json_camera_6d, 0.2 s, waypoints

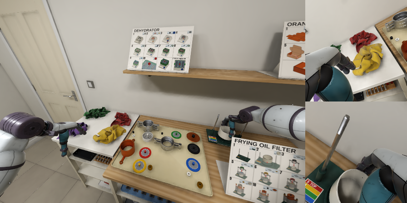R 596 232 812, -2 92 39, 23 -38 90, 96, tips 22 0 153, 33 117 155, 9 116 154. L -443 228 578, 0 88 47, -7 47 -88, 119, tips 21 14 152, 30 -130 154, 6 -130 154. Base. Camera 683, 0 -88 -47
{"right": {"position": [0.596, 0.232, 0.812], "rotation": [-0.974, -0.105, 0.202, 0.227, -0.378, 0.898], "gripper": 0.096, "thumb": [0.022, 0.000, 0.153], "index": [0.033, 0.117, 0.155], "middle": [0.009, 0.116, 0.154]}, "left": {"position": [-0.443, 0.228, 0.578], "rotation": [0.997, 0.037, -0.061, -0.071, 0.467, -0.881], "gripper": 0.119, "thumb": [0.021, 0.014, 0.152], "index": [0.030, -0.130, 0.154], "middle": [0.006, -0.130, 0.154]}, "base": [0.000, 0.000, 0.000]}

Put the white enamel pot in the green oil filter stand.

{"right": {"position": [0.596, 0.235, 0.813], "rotation": [-0.974, -0.103, 0.203, 0.227, -0.370, 0.901], "gripper": 0.081, "thumb": [0.022, 0.025, 0.154], "index": [0.032, 0.104, 0.156], "middle": [0.009, 0.101, 0.153]}, "left": {"position": [-0.443, 0.228, 0.577], "rotation": [0.997, 0.037, -0.061, -0.071, 0.468, -0.881], "gripper": 0.119, "thumb": [0.021, 0.014, 0.152], "index": [0.030, -0.130, 0.154], "middle": [0.006, -0.130, 0.154]}, "base": [0.000, 0.000, 0.000]}
